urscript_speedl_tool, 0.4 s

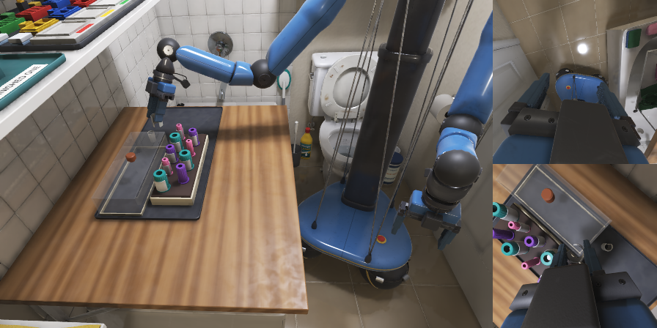R -338 525 868, -33 86 -38, -75 0 66, 33. L 401 629 432, 0 100 0, -89 0 46, 94. Camera 683, -3 66 75, 100 4 0

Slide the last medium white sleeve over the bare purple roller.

speedl(in_tool([0.036, -0.103, 0.018, 0.35, -0.02, -0.61]), a=5) # right
rq_move(173) # right
speedl(in_tool([0.000, 0.000, 0.000, 0.00, 0.00, 0.00]), a=5) # left
rq_move(0) # left
